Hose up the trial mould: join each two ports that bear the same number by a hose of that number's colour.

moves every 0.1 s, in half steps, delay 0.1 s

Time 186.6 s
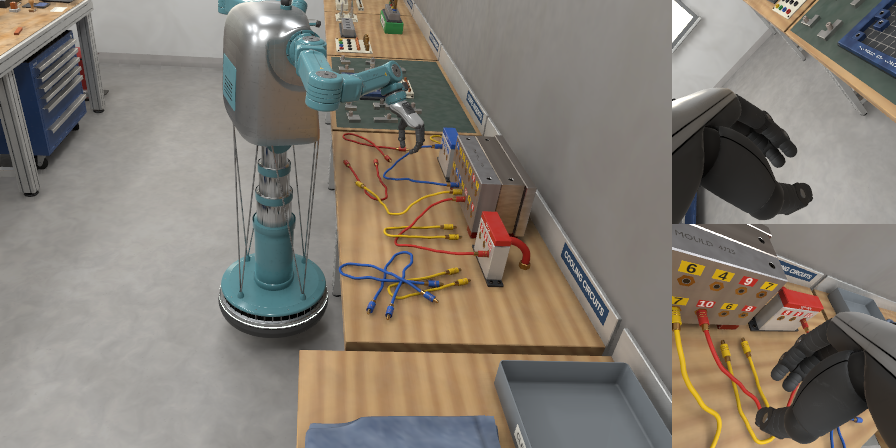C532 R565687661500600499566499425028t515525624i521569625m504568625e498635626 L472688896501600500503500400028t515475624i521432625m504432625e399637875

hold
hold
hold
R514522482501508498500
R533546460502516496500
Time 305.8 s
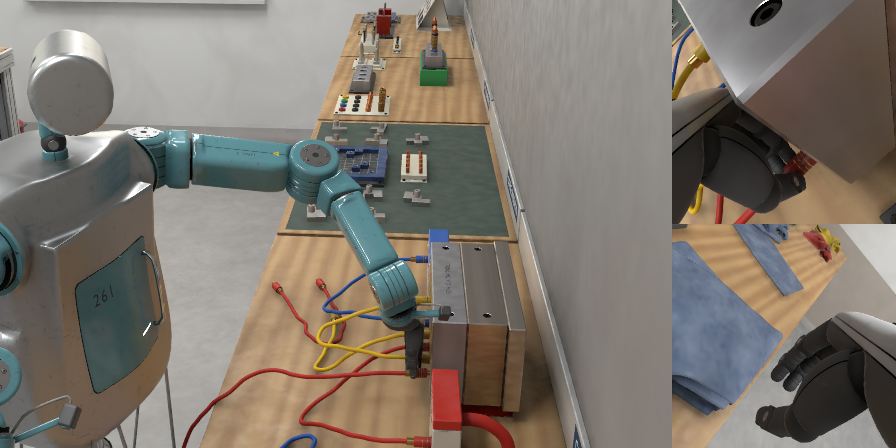C523 R409685438500600500501500400027t515526624i521568625m504568625e341609456 L537724606508598482481484403012t514465623i516437625m503440624e490641642

Lt501501500i499498500m500498500
Lt501505500i500495499m500497499
Lt501507501i501496500m501496500
Li503498500m501495500
Li503501501
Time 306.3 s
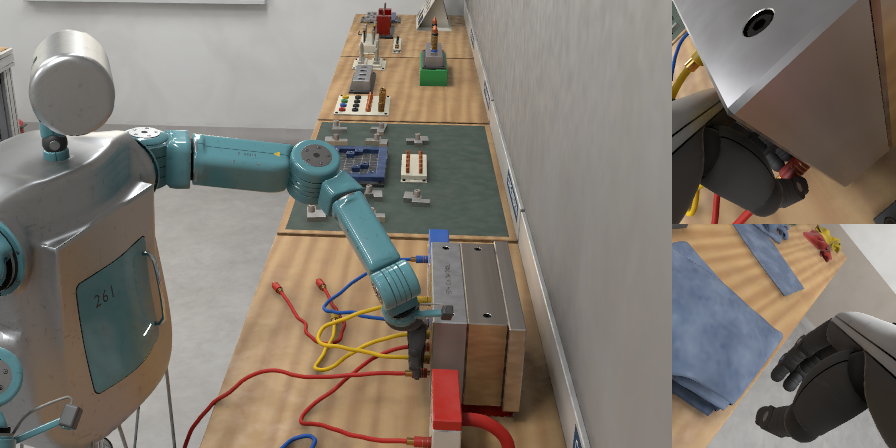C523 R409685438500600500501500400027t515526624i521568625m504568625e341609456 L538724606509598482481484403023t515471623i516432625m503435624e490641642

L497500501i504501501m501498501
L490504505501496498500i503501500
L481506509501490498500
L474508509501486498500
L474506509501486498500
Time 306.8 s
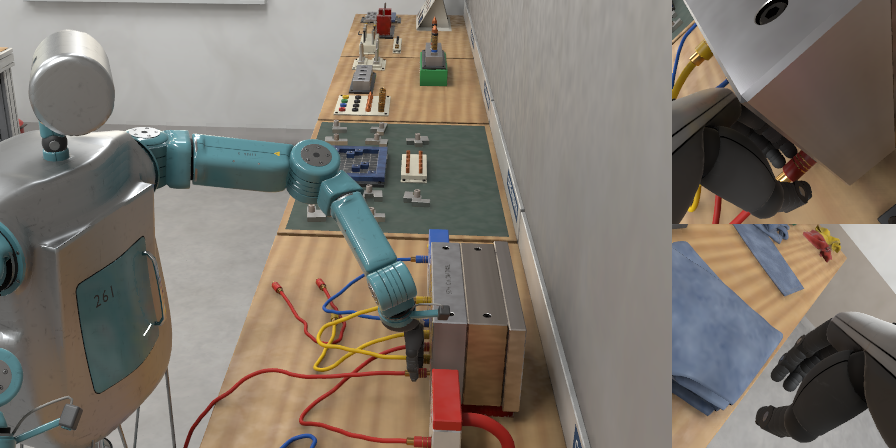C523 R409685438500600500501500400027t515526624i521568625m504568625e341609456 L535724607511598483485484402025t515473624i521433625m504433625e490641643

L484504505
L492502504
hold
Lt500499500i500502500m499502500
Lt500496500i500504500m499504500
